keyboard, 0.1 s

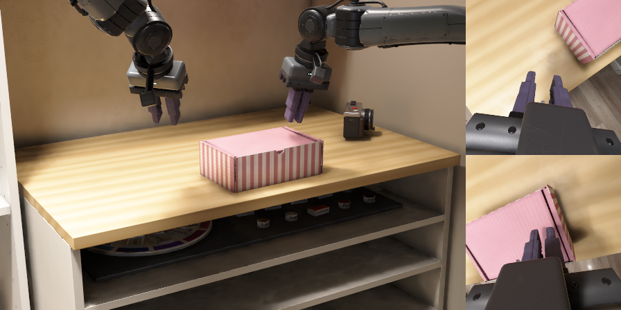R 126 407 1611, -23 96 18, 93 16 32, 10. L -129 352 1405, 8 84 54, 97 6 -24, 24. Base. Camera 527, 0 29 96, 100 1 0

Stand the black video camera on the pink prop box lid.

R> d15 w22 k2 e3 l1 z40
